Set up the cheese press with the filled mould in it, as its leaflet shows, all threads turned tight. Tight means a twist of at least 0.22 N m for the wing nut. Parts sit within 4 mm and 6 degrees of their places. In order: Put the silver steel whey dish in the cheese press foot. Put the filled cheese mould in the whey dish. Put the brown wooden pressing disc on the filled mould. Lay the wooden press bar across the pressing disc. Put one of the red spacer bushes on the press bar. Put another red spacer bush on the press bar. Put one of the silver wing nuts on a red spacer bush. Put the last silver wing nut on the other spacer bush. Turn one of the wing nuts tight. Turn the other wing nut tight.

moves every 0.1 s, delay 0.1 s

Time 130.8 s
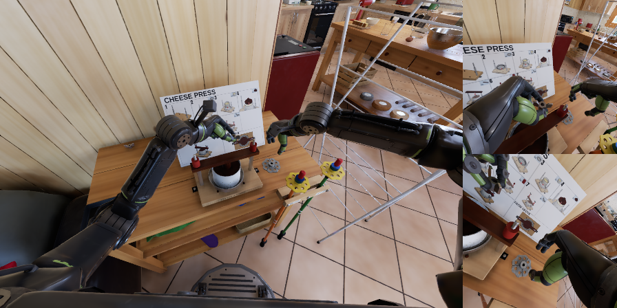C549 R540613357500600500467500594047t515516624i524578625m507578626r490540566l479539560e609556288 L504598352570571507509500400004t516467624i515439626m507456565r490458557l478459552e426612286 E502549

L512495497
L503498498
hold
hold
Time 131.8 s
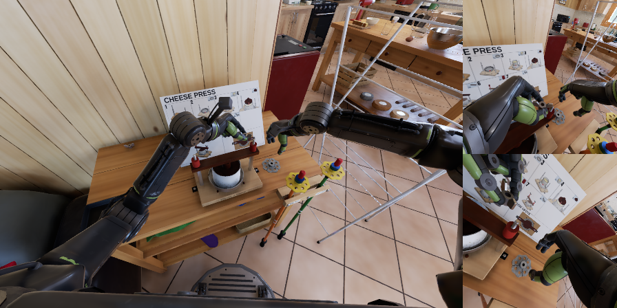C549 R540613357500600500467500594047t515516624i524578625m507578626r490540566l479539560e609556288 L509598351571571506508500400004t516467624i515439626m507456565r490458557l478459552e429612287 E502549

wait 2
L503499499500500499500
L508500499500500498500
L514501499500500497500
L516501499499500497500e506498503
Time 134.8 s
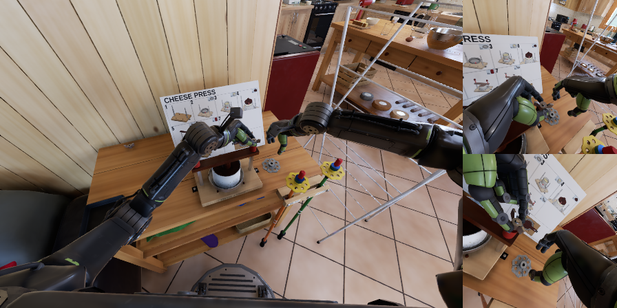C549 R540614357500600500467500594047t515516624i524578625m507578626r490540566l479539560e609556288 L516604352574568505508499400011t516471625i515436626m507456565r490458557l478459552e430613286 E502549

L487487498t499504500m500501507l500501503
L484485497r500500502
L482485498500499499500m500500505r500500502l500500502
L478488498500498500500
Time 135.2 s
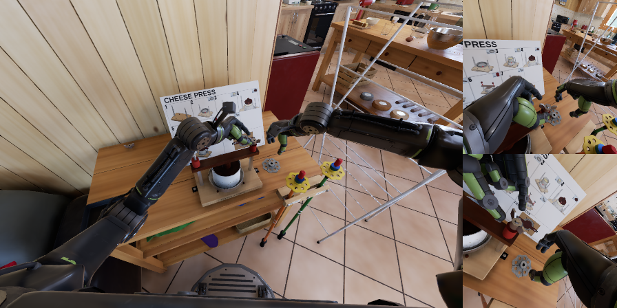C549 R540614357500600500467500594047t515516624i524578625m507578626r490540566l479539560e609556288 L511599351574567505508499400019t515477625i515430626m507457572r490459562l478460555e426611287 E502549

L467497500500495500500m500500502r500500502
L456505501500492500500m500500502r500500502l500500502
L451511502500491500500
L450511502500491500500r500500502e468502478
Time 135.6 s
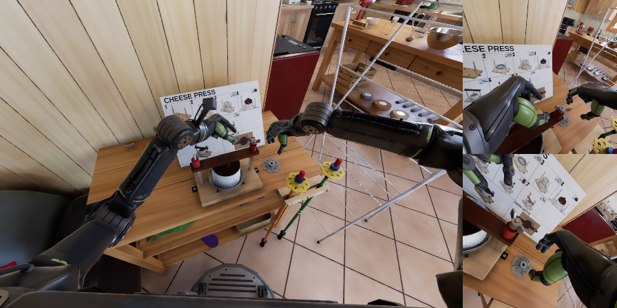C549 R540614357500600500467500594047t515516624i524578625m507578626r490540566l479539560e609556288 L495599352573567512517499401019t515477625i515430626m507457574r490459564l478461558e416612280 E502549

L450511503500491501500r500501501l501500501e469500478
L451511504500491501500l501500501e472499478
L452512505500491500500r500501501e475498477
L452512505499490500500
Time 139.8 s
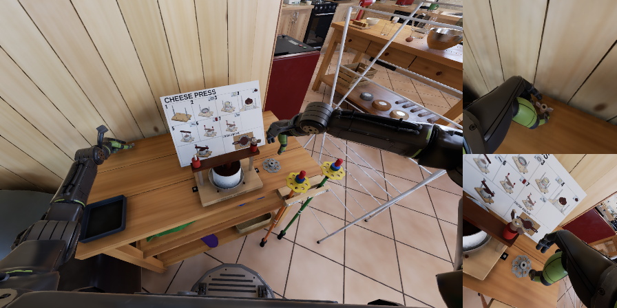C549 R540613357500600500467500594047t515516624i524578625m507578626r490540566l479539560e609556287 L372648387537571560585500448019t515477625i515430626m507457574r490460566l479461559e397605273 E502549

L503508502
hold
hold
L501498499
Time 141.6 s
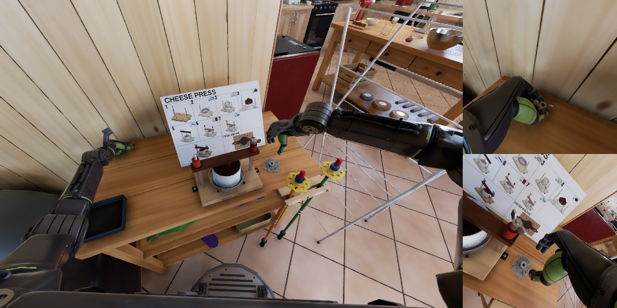C549 R540613357500600500467500594047t515516624i524578625m507578626r490540566l479539560e609556288 L373651389537571560586499448004t517467625i516441626m507457571r491460563l479461557e399605275 E502549

L502487497t499489497i501511497m500500497r500500497l500500498
L506482495501502501500t500493498i500507498m500500497l500500498e491499491
L518479487501506501500t501493498m500500497r499500497l500500498
L530478479500510500500t501492498i501509497m500500497r499499498l500499498
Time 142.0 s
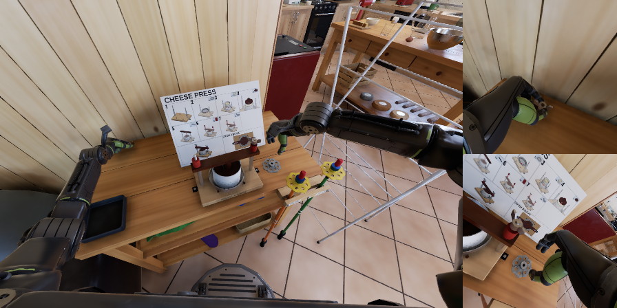C549 R540613357500600500467500594047t515516624i524578625m507578626r490540566l479539560e609556287 L375646387537571560585500447004t515468625i516440626m507456567r491460560l479460554e396606269 E502549

L536477476500512500500t501490497i501510497
L538476475500512500500t501488496i502511496m500499498r500499499l500499498
L538477475500512499500t501486496i502512496m500499498r500499499
L537477475500513499500t501485495i502514495r500499498
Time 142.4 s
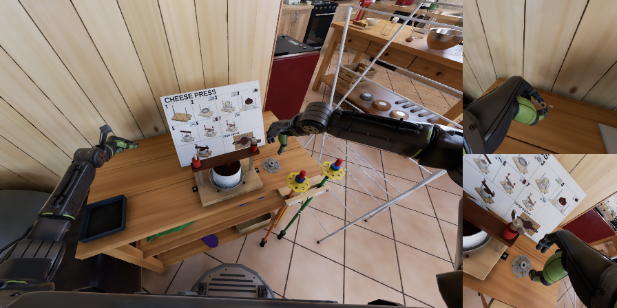C549 R540613357500600500467500594047t515516624i524578625m507578626r490540566l479539560e609556288 L391636377547571553575500434005t515468625i516441626m507456564r490459558l478459552e390607258 E502549

L538477475500513500500t502484495i503515495r500499499l500499499
L538477475500513500500r500499499
L538477476500513500500r500498499
L537476476500512500500
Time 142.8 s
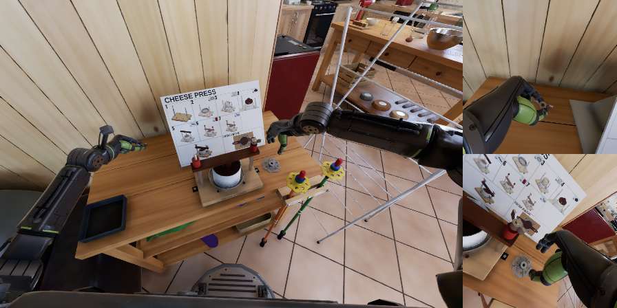C549 R540613357500600500467500594047t515516624i524578625m507578626r490540566l479539560e609556288 L407627367556571543561500421004t516467624i517441626m507455563r490458556l478458551e385604250 E502549

L537477475500512500500
L538477475500513500500
L538477476500513499500
L538477476500512499500
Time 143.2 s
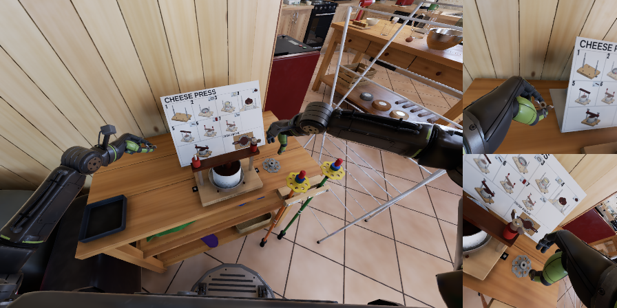C549 R540613357500600500467500594047t515516624i524578625m507578626r490540566l479539560e609556288 L423618356562571533546500411004t516467624i517441626m507455563r490457556l478458551e381601247 E502549

L538477475500512500500e492489500
L537477475500513500500
L537477476500513500500
L538478476500512500500
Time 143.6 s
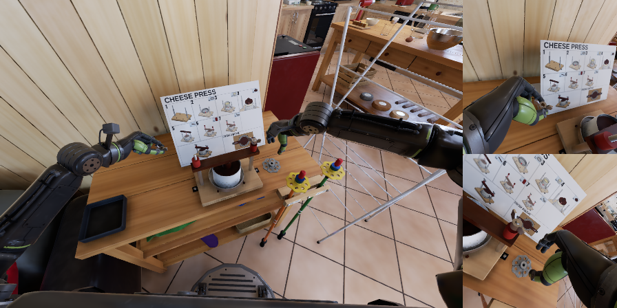C549 R540613357500600500467500594047t515516624i524578625m507578626r490540566l479539560e609556288 L439608345568571521529500404004t516467624i517441626m507455563r490457556l478458551e378597248 E502549

L538477476500512500500
L536478477500512500500
L529482481500510500500
L521487486500507500500
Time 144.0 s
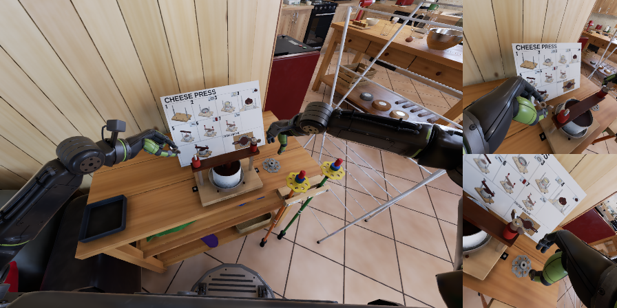C549 R540613357500600500467500594047t515516624i524578625m507578626r490540566l479539560e609556288 L455599335570571509513500401004t516467624i517441626m507455563r490457556l478458551e379595253 E502549

L512492492t503487496i501513495m500500499
Lt503491498i500508497
L500499498500501499500t502492498i500507498m499500500r500500501l500500501
Li500506498m500500502r500501501l501501501
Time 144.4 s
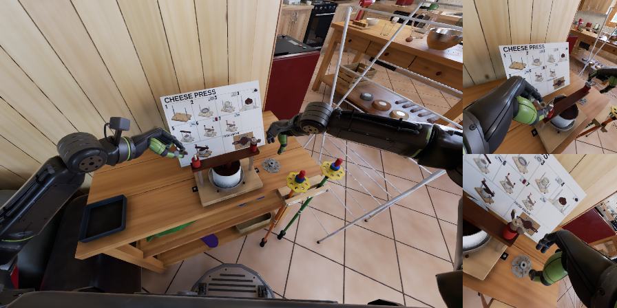C549 R540613357500600500467500594047t515516624i524578625m507578626r490540566l479539560e609556288 L459597333570571506508500400005t518468625i516441626m507455563r490457556l478458551e379595255 E502549

L500499499
L501499500t499492498i501507498r500501501l501501501
L505500500
L510500500
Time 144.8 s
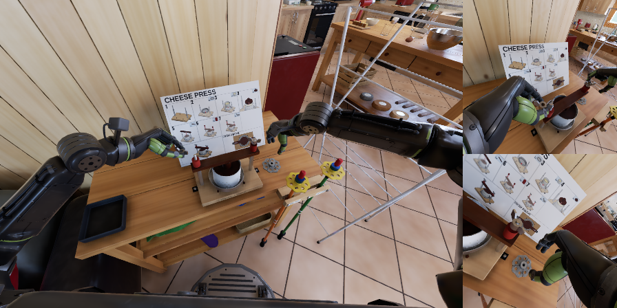C549 R540613357500600500467500594047t515516624i524578625m507578626r490540566l479539560e609556288 L460597333571570505508500400005t517468625i516440626m507455564r490458557l479459552e380596255 E502549

L515501500
L517502501
L514503501
L510503501
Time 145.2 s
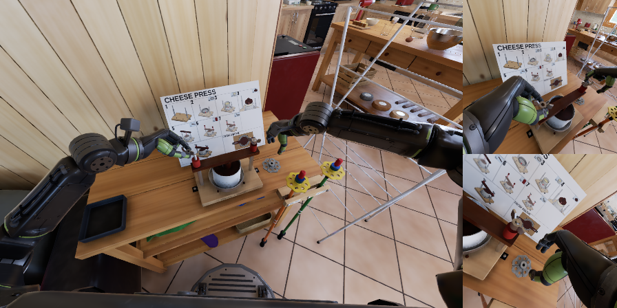C549 R540613357500600500467500594047t515516624i524578625m507578626r490540566l479539560e609556288 L466598333571570505507500400005t517467625i515440626m507455564r490458558l479459552e384600259 E502549

L505504501
L502504501
L501505500
L500505500
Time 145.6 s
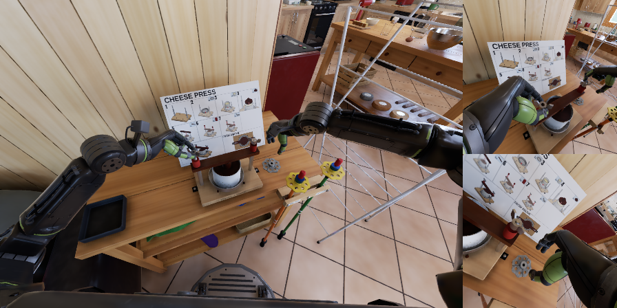C549 R540613357500600500467500594047t515516624i524578625m507578626r490540566l479539560e609556288 L468600334571570505508500400005t517467625i515440626m507455564r490458558l479459552e386601260 E502549

L500504499
L500503499
hold
hold
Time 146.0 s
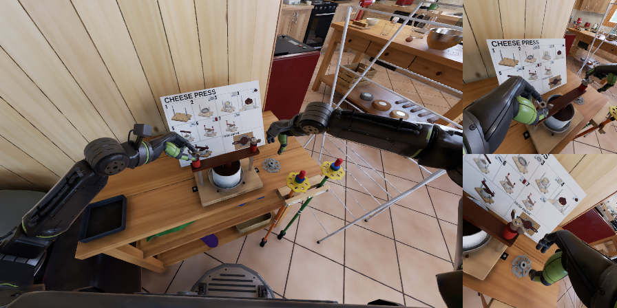C549 R540613357500600500467500594047t515516624i524578625m507578626r490540566l479539560e609556288 L468602334571570505508500400005t517467625i515440626m507455564r490458558l479459552e386602259 E502549

hold
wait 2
L499499498t499493498i501508497
hold
hold
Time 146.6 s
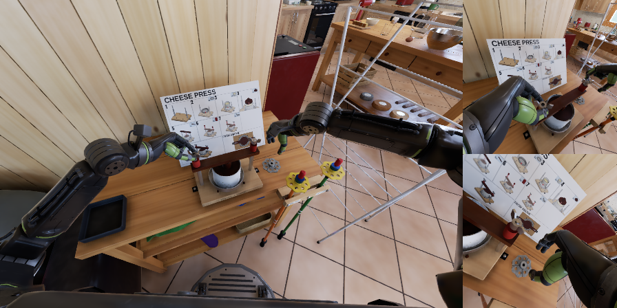C549 R540613357500600500467500594047t515516624i524578625m507578626r490540566l479539560e609556288 L467602334571570505508500400005t517467625i515440626m507455565r490458558l479459552e385602259 E502549

Lt499492497i502510497
Lt499493498i501508498
hold
L500503499t499492498i501510497
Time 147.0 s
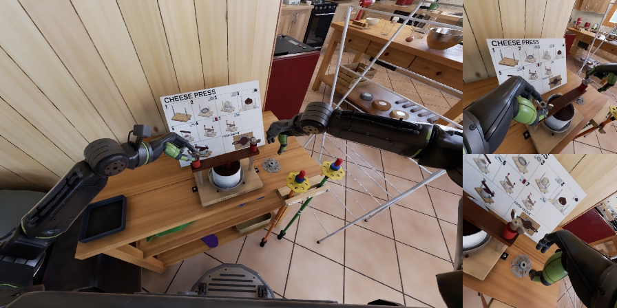C549 R540613357500600500467500594047t515516624i524578625m507578626r490540566l479539560e609556288 L467602334571570505508500400005t516467624i515440626m507455565r490458558l479459552e385602259 E502549

L500507499t499493498
L499506498i501508498
hold
Lt500492498i502510497
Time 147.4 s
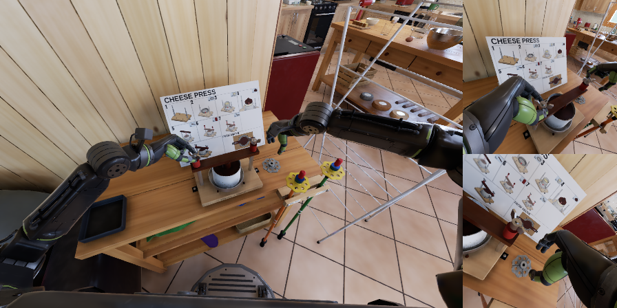C549 R540613357500600500467500594047t515516624i524578625m507578626r490540566l479539560e609556288 L467604334571570505508500400005t516467624i516439626m507455565r490458558l479459552e385603257 E502549

Lt500491497i502512496m500500499r499499499l500499499
R498497498 Lt500493498i502510497
R493488495501500500500 Lt500498499i500503499r500500499l500500499
R487477492503500501500 L500499499t499501500i499498500m500500501r501501501l500501501
R480467488504500502500 Lt500503500i499496500m500500501
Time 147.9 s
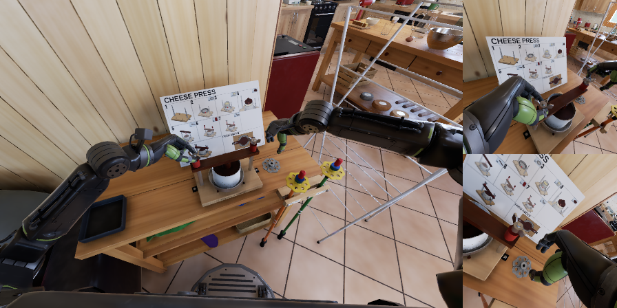C549 R537609356500600502467498594047t515516624i524578625m507578626r490540566l479539560e609554288 L467604334571570505508500400006t516468624i516439626m507455564r490458557l478459552e385603258 E502549

R475461486505499502500e494484505 L499499498t500505500i499495500
R469462487508499503500e492485507 L496496498t499510500i499490500m500500502r499500503l500500502
R466467490510500504500e488489510 L492491498t499507500i500493500m500503504r499500504
R469478496509500504500 L488487498m499502505r500501503l501501505
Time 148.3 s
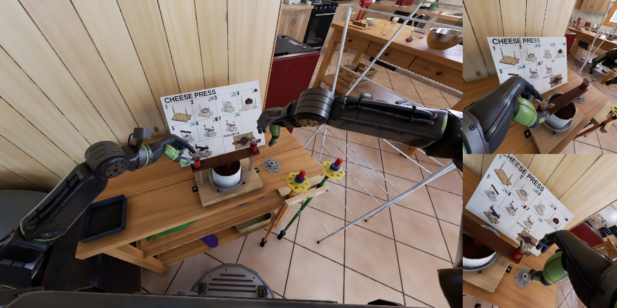C549 R525594351495599513467486593047t515516624i524578625m507578626r490540566l479539560e606549291 L466603334571571505508500400018t516476624i515430626m507456567r490458560l478459554e384601257 E502549

R475490501507499503500 L486485498m499500506r500500502
R486497502 L486484498m499499505r500500502l501501504
L489485499501501502500m500500502r500500502
R501499499 L496488499504504508500m500500502r500500502l500500502
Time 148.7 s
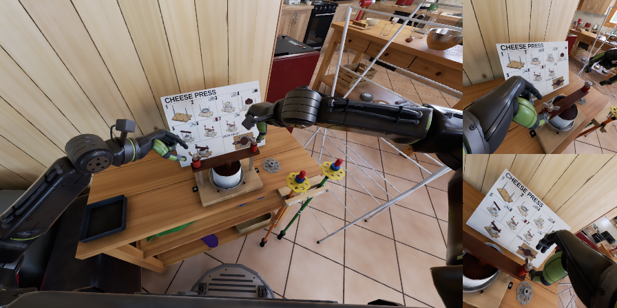C549 R518591352493598519467480592047t515516624i524578625m507578626r490540566l479539560e602549294 L460597333570571505507500400019t515477624i515429626m506457572r490459563l479461558e380596256 E502549

L503491500506506512500r500500502l500500501
L507493500506508514500m500499502
L508493500507508515500r500501501
L509493500507508515500r500501501
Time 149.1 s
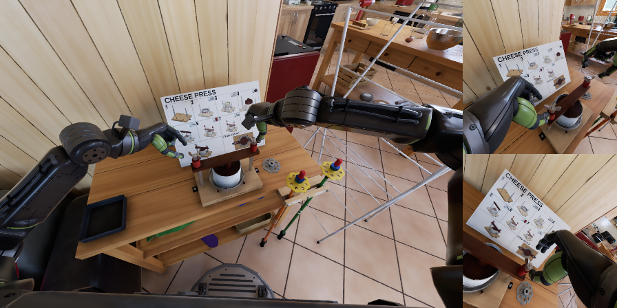C549 R518591352493598519467480592047t515516624i524578625m507578626r490540566l479539560e602549294 L461594334555583506495510401019t515477624i515429626m506456574r490459565l479461559e381592263 E502549

L509494499507508515500
L509494498507508515500
L510494498507508515500
L511495499507508515500
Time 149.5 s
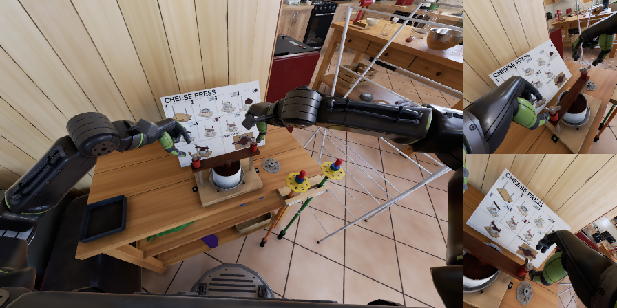C549 R518591352493598519467480592047t515516624i524578625m507578626r490540566l479539560e602549294 L464593334536593509480517404020t515477624i515429626m506456574r490460566l479461559e384590272 E502549

L511495499507509515500
L510495499507508515500
L509496499507508515500
L507497499505506512500
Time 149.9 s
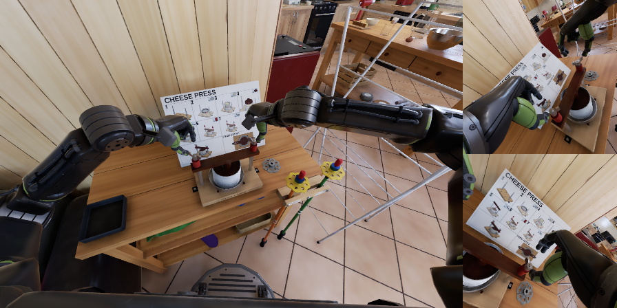C549 R518591352493598519467480592047t515516624i524578625m507578626r490540566l479539560e602549294 L467591334516597516464521409020t515477624i515429626m506456574r490460566l479461559e389587281 E502549

L505498499504504508500
L503499499502503504500
hold
L500499499500500500500
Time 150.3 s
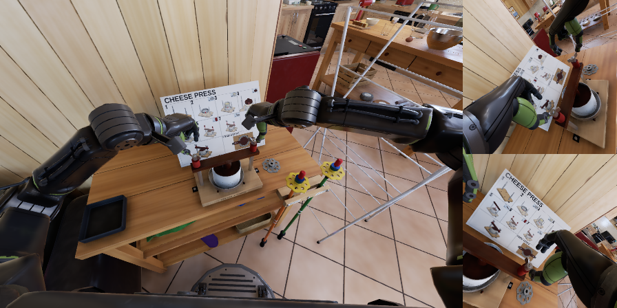C549 R518591352493598519466480592047t515516624i524578625m507578626r490540566l479539560e602549294 L468591335509598518458520412020t515477624i515429626m506456574r490460566l479461559e391586284 E502549

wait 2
Lt515495500i500489500m500501504r500500502
Lt540475492i500467496m498491530r499500517l500501506
R500499499 Lt550454477i504445484m497449551r496474548l497493529
Lt536440461i510445477m498404532r491422546l488459544
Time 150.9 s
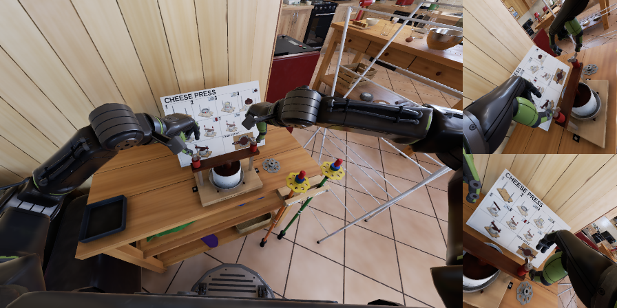C549 R518591352493598519467480592047t515516624i524578625m507578626r490540566l479539560e602549294 L468591335509598518458520412019t543465622i515408625m506455593r490461576l479462563e391586284 E502549

Lt502439455i508463478m500404500r493402517l480423523
Lt489460469i507485488r496424488l481428500
Lt489482486i503494494m501481486l493460487
Lt497500502i499506506m500499499r500490491l500486489
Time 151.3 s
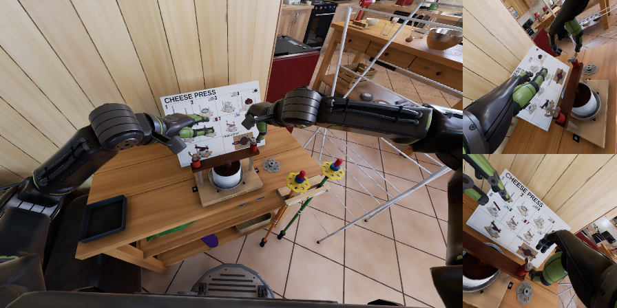C549 R518591352493598519467480592047t515516624i524578625m507578626r490540566l479539560e602549294 L468591335509598518458520412026t561399575i525361602m504353608r482363606l459387594e391586284 E502549

Lt497514510i492538524m499537518r501519511l502502501
Lt489528513i491572527m500586506r504571513l507538513
Lt477540508i495577516m502595471r507596480l515573497
Lt468543496i499556501m503564453r506575454l515571469
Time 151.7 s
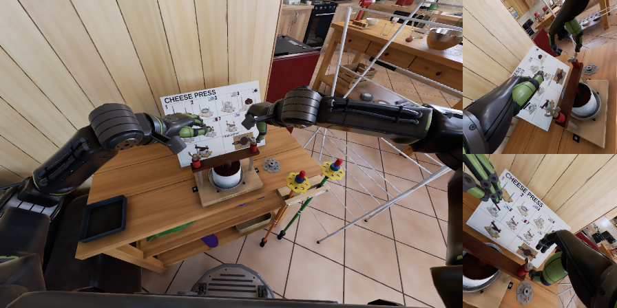C549 R518591352493598519467480592047t515516624i524578625m507578626r490540566l479539560e602549294 L468591335509598518458520412000t551416587i516410628m503415623r485407620l464405602e391586284 E502549

Lt475532495i501526496r504531453l506540458
Lt486516494i500509498l505510471
Lt493504495m500501494r500500492l504500490
Rt500501500 Lt497502498i501504499m500500495r500500497l501500497
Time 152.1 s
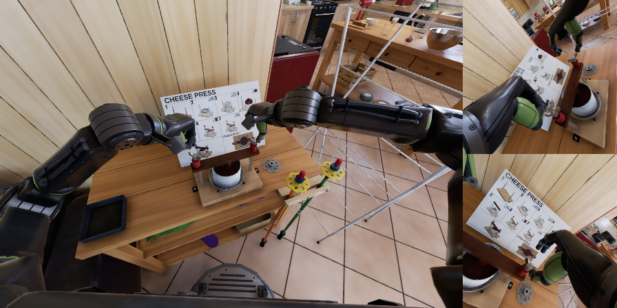C549 R518591352493598519467480592047t515516624i524578625m507578626r490540566l479539560e602549294 L468591335509598518458520412000t524454583i517449625m506456578r490460569l477461562e391586284 E502549

Rt515506501i501511500m500504501r500500501 Lt498502499i500502499
Rt541528493i501528497m499518502r499500517l500500505 Lm500500499
Rt552550477i502551484m499553494r496527548l496509530 Li500501500
Rt537565460i502549477m498559485r491578546l486542544 Li500498501
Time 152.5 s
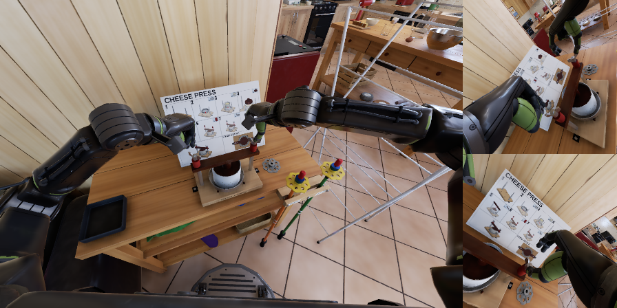C549 R518591352493598519467480592048t543530623i525597624m506589628r490539576l479538563e602549294 L468591335509598518458520412000t522456580i517453624m506456574r490460566l477461560e391586284 E502549

Rt499566454i501532480m498548480r493598516l478575524 Li500498501
Rt486544467i500514489r496574489l483574496
Rt489519485i500507494m499510491l494535490 Li500501500
Rt496501500i497493507m500499501r500510492l501510493
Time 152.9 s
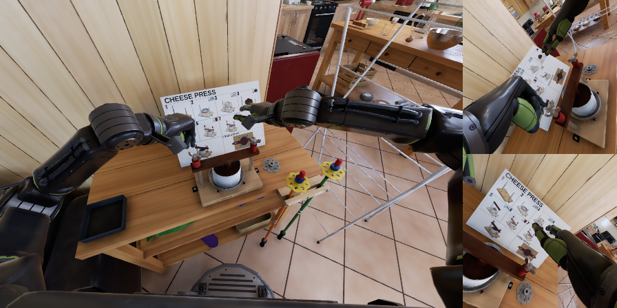C549 R518591352493598519467480592026t560602575i526639602m504647609r482636606l458614594e602549294 L468591335509598518458520412000t521456581i517452625m506456575r490460566l477461560e391586284 E502549

Rt498485511i491463524m499457518r501482511l502493505
Rt489470514i491430527m500411503r504429512l507464511
Rt477458508i495423515m502405466r507404479l515430493
Rt470458497i499443501m503440453r506425453l516433466
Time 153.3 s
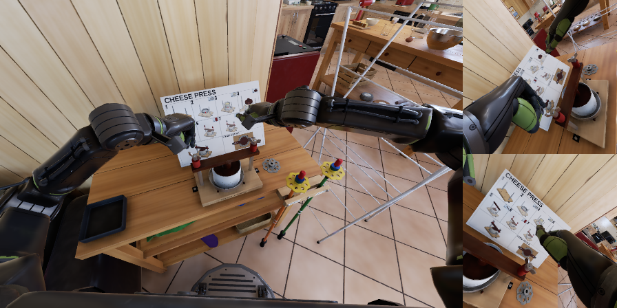C549 R518591352493598519467480592000t551583587i517591628m504580622r485592620l464593603e602549294 L468591335509598518458520412000t521456581i518453624m506456574r490460566l477461560e391586284 E502549

Rt477470494m502481467r504470452l506461460
Rt485482497i500489497
Rt493493498m500500494r500500492l504500492
R501500500t497498498i500498500l501500495 L501500500
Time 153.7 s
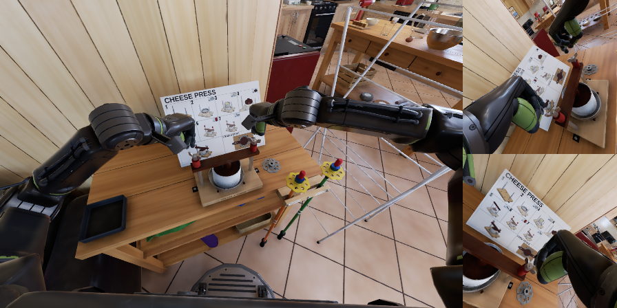C549 R518591352493598519467480592000t524546583i517550625m506543579r490540568l477538564e602549294 L468591335509598518458520412000t521456581i518453624m506456574r490460566l477461560e391586284 E502549

R505504506t499499498i500499500r500500499l501501496 L503508505
R509510511t499499498 L505516510
R508512510 L505519509
R504511505 L504516505
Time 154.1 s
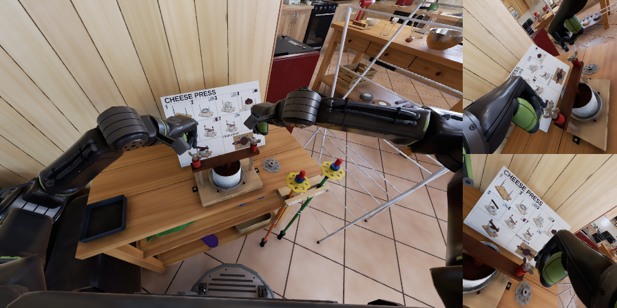C549 R520594356493598519467480592000t522544581i517548625m506544575r490540566l478539560e603551293 L470596338509598518458520412000t521456581i518453624m506456574r490460566l477461560e392589283 E502549

R501511501 L502514501
R501510498 L501512498
R505506493 L504506493
R510502489 L508501488
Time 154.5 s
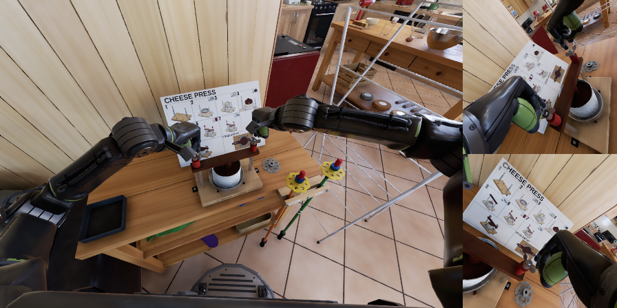C549 R521599356493598519467480592000t521544580i517548625m506544575r490540566l478539559e604554292 L471602338509598518458520412000t521456581i518453624m506456575r490460566l477461560e392592281 E502549

R510499485 L507499484
R504498483 L503499482
R497499483e502498499 L495500484
R490499484500500500500i500497499e498497503 L489500486
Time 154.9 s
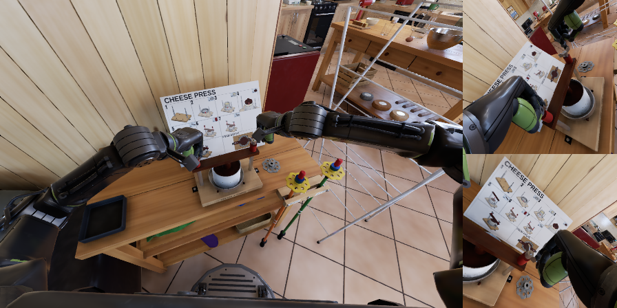C549 R523599350493598519467479592000t521544580i517552626m506544575r490540566l478539559e606554289 L472602332509598519458521412000t521456581i517451625m506456575r490460566l477461560e391593279 E502549

R485498488 L484499491
R482499494i501497499 L482498497
R481499502i501497499 L483499504
R483499509i501497499 L485500511
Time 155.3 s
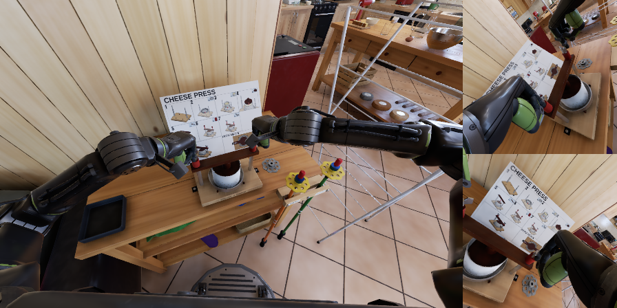C549 R518599347493598519467479592000t521544580i517548624m506543575r490540566l478539559e602554294 L466602330509598519458521412000t521456581i517452624m506456575r490460566l477461560e385590274 E502549

R489499514i500497499 L490500516
R496500516 L497499518
R503500516 L505498516
R510499514i499504501 L511499513
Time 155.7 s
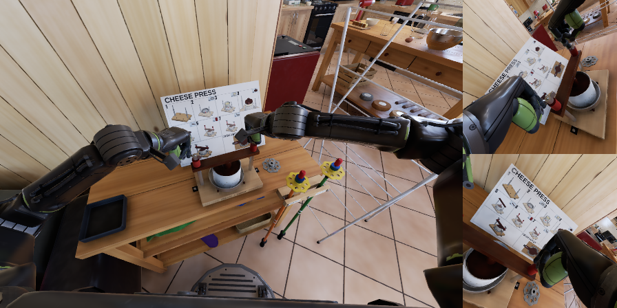C549 R515599353493598519467480592000t521544580i518541622m506543575r490540566l478539559e599554296 L464602336509598518458520412000t521456580i518455623m506456575r490460566l477461560e386590276 E502549

R515499510i499505502 L516499508i499497501
R518500504i499505502 L519499501
R520500497i499506503 L518499494i499496501
R519500491i499507503e514497489 L516499488i499496501
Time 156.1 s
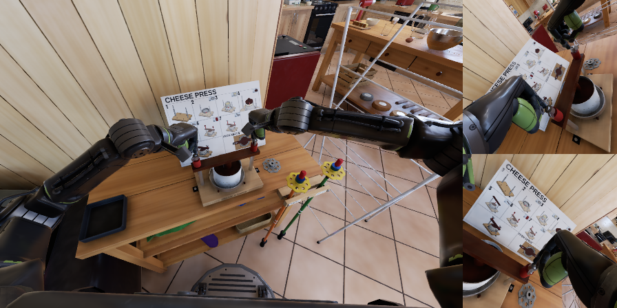C549 R520599356492598519466479592000t521544580i518542622m506543575r490540566l478539559e604554293 L470602339509598518458520411000t521456580i517454624m506456575r490460566l477461560e393592281 E502549

R515501487i498508503 L511499483
R512502485i498508502 L506499481i499496501
R506503484 L499500482
R499503484 L492500484
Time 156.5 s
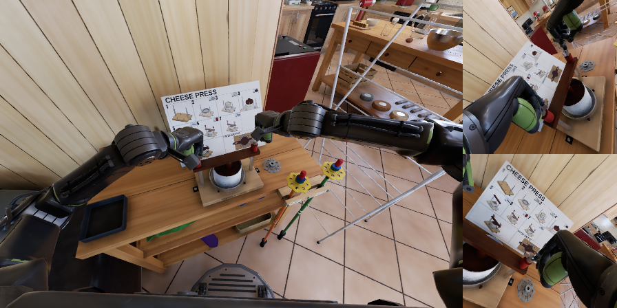C549 R523599351492598520466478592000t521544580i517553626m506543575r490540566l478539559e607554290 L473602333509598519458521412000t521456581i517450625m506456575r490460566l478461560e393593280 E502549

R492503487i499500500 L487500489
R485503490i500499499 L484499495i499500500
R480503495i500497499 L482499502
R476503500i500495499 L482499509i500501500
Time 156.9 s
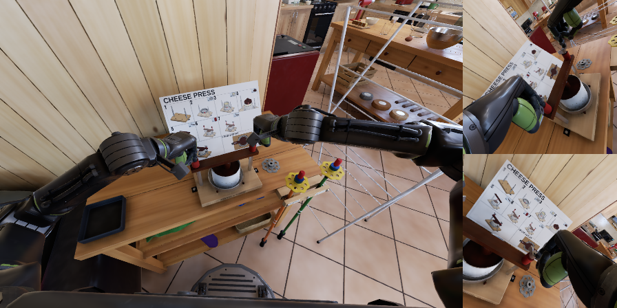C549 R520599349494598521469478592000t521544580i516557627m506543575r490540566l478539559e602554292 L466603329509598518458520412000t521456581i517450625m506456575r490460566l478461560e384591274 E502549

R475503506i501493498 L485499515i500501499
R475504509i501494498 L489500519
R480504510i500497499e492499506 L497501519
R485504508i499503502 L504501517i498491504
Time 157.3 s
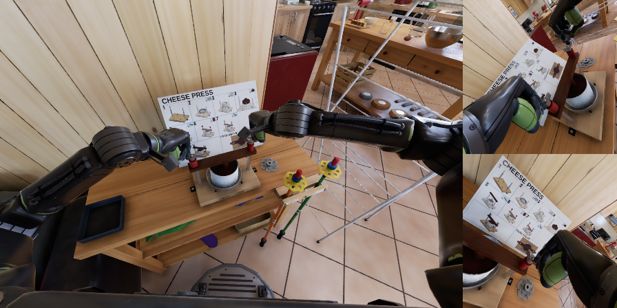C549 R517599355495598520469479593000t521544580i519540621m506543575r490540566l478539559e597554296 L462602336509598518458520412000t521456581i519460621m506456575r490460566l477461560e383590275 E502549

R492503505 L511500511
R499502502i498509504 L516501505i497485507
R515502499i499503501 L518502499i497486505
R519500491i499504502 L520501491i497488504
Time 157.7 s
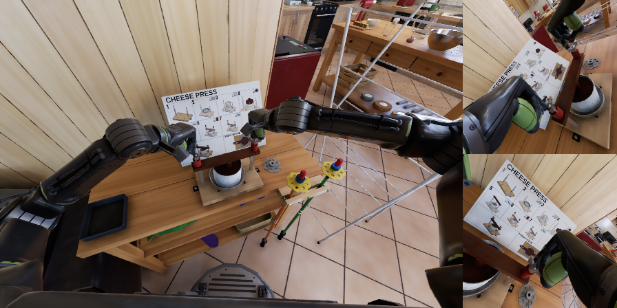C549 R520600357493598519466480592000t521543581i518544623m506543575r490540566l478539559e604554293 L469603339509598518458520411000t521456581i517454624m506456575r490460566l477461560e393592281 E502549

R515499484i499505502 L516499484i498494502
R508498481 L508498480
R498498482i500499500 L497498481i499498500
R491499483i500497499 L490499484
